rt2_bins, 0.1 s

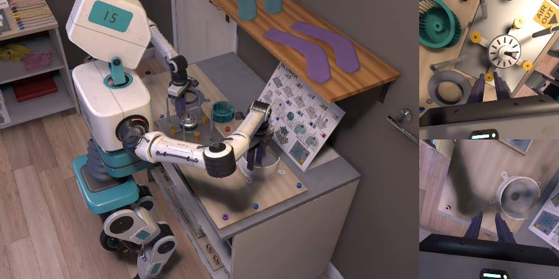R 448 -330 946, 0 0 -100, 96 28 0, 37. L 370 161 864, 0 0 -100, -81 -59 0, 26. Base. Camera -227 -1247 2142, 34 64 -69, 89 -46 0

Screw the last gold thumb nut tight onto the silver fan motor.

0 128 128 128 128 128 128 182 128 128 128 128 128 126 255 128 128 128
